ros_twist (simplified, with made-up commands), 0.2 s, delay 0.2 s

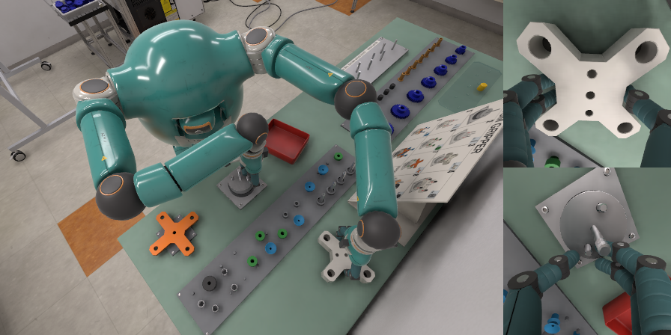R 356 70 72, -5 -6 -100, -99 10 4, 17, tips 0 -18 145, 12 17 147, -12 16 147. L 665 215 30, 0 0 -100, 90 -43 0, 67, tips 0 45 145, 12 -39 146, -12 -38 146. Base. Camera 703 -40 756, -47 16 -87, 40 91 -5

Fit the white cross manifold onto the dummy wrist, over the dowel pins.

right_twist: {linear: {x: -0.001, y: 0.000, z: 0.065}, angular: {x: 0.00, y: 0.00, z: 0.02}}
right_gripper: {position: 0.033}
right_thumb: {thumb_x: 0.000, thumb_y: -0.049, thumb_z: 0.000}
right_index: {index_x: 0.000, index_y: 0.046, index_z: 0.003}
right_middle: {middle_x: 0.000, middle_y: 0.052, middle_z: -0.001}
left_twist: {linear: {x: -0.004, y: -0.001, z: 0.045}, angular: {x: 0.00, y: 0.02, z: -0.02}}
left_gripper: {position: 0.052}
left_thumb: {thumb_x: 0.000, thumb_y: 0.010, thumb_z: 0.009}
left_index: {index_x: 0.000, index_y: -0.009, index_z: 0.005}
left_middle: {middle_x: 0.000, middle_y: -0.004, middle_z: 0.005}
cmd_vel: {linear: {x: 0.000, y: 0.000}, angular: {z: 0.00}}
